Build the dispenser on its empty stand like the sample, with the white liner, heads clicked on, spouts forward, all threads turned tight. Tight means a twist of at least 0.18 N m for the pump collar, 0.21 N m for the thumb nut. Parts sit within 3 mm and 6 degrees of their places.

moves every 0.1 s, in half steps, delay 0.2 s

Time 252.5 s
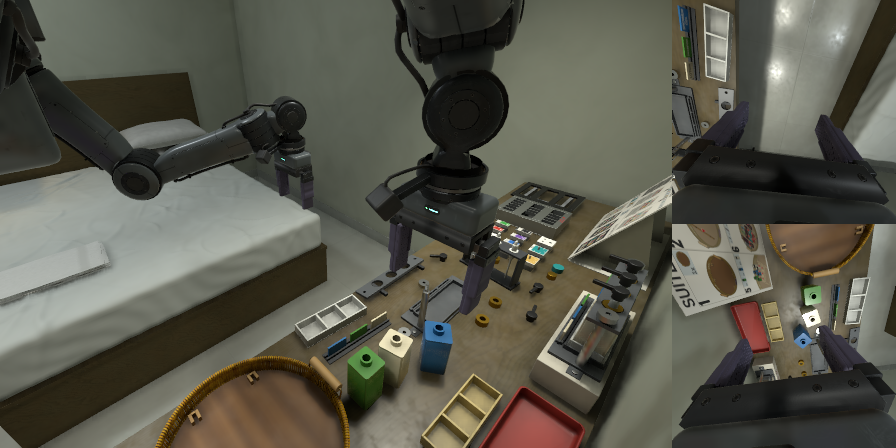C530 R529565332500600500434500575094e493467274 L472588441500600500434500575094e388562425

hold
R500496500 L500496500
R500486500e500486500 L500488500e500486500
R500474500e500472500 L500474500e500472500
R502464501e500462500 L500464500e500462500
R500456500e500458500 L500454500e502458501
R500448500e498456499 L500448500e504456501
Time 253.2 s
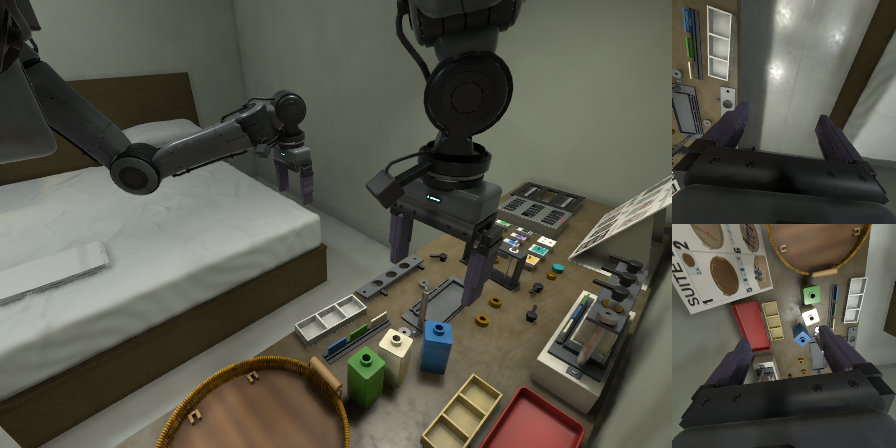C530 R529559332500600500434500575094e493461274 L472583441500600500434500575094e388557425

R500452500e498458499 L500454500e502458501
R500456500e500458500 L500456500e500460500
R500462500e500460500 L500462500e500460500
R500464500e500460500 L502462501e500460500
R500462500e500460500 L500462500e500460500
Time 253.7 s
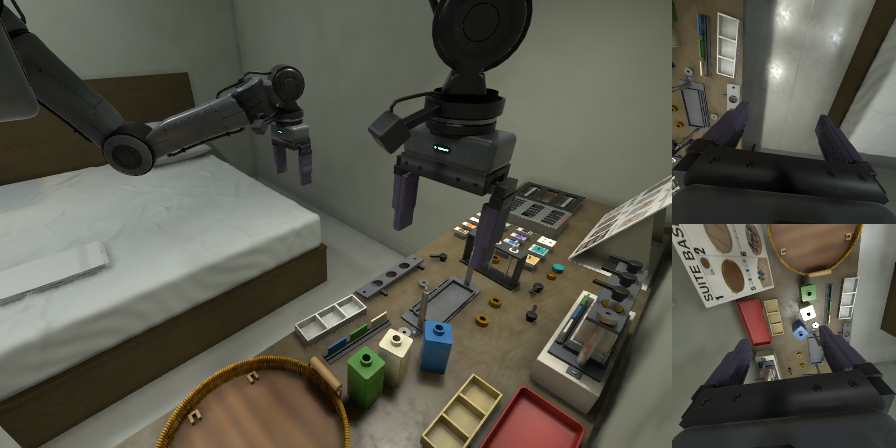C530 R529546332500600500434500575094e493449274 L472570441500600500434500575094e388545425

R500460500e500460500 L500460500e500460500
R500458500e500460500 L500458500e500460500
R500460500e500460500 L500460500e500460500
R500460500e500460500 L500460500e500460500
R500462500e500460500 L500462500e500460500
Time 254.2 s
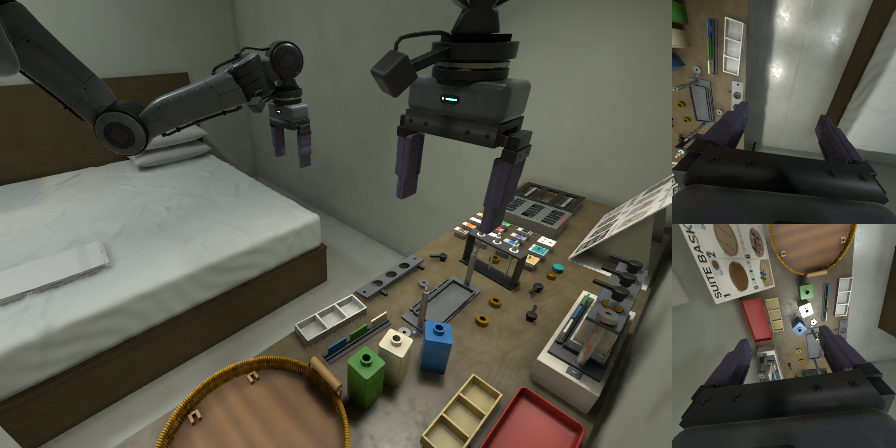C530 R529534332500600500434500575094e493438274 L472558441500600500434500575094e388534425

R500462500e500462500 L500462500e500460500
R500468500e502462501 L500468500e498462499
R500480500e503470503 L500480500e496468499
R500492500e502486501 L498492499
Re500498500
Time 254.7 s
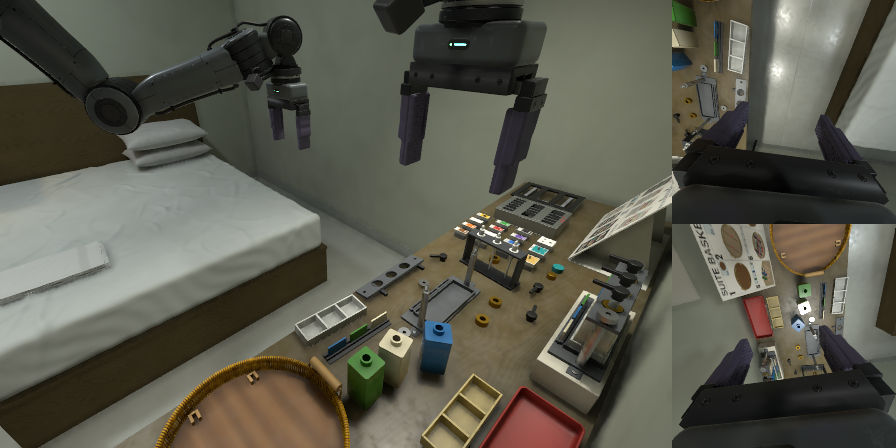C530 R529526332500600500434500575094e493428274 L472550441500600500434500575094e388523425

L500500500
R500498500
hold
hold
B499498503
B498496510
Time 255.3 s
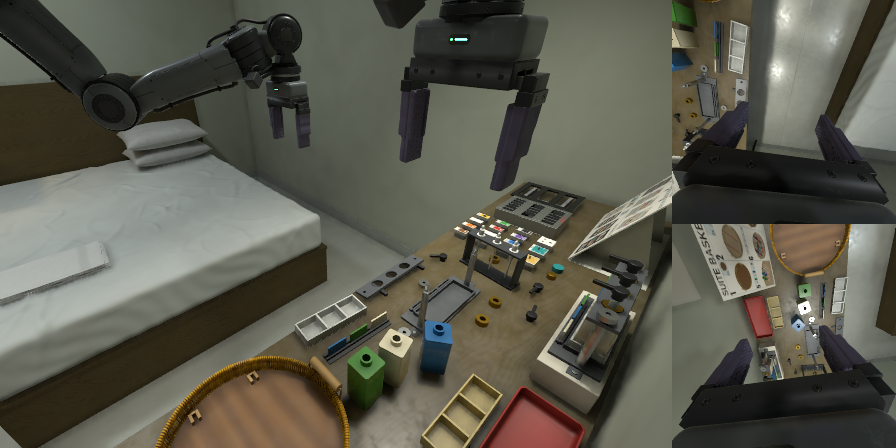C530 R529526332500600500434500575094e493428274 L472550441500600500434500575094e388523425

B496493517
B495489523
B493486530
B492483536
B491480542
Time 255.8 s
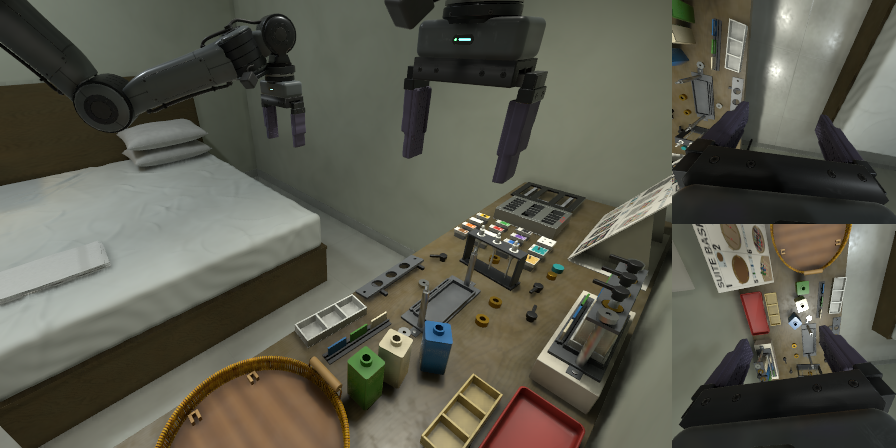C530 R532526338500600500429500570094e501428278 L467550443500600500429500570094e384523421

B490477548
B488475554
B487473559
B487471563
B487468567
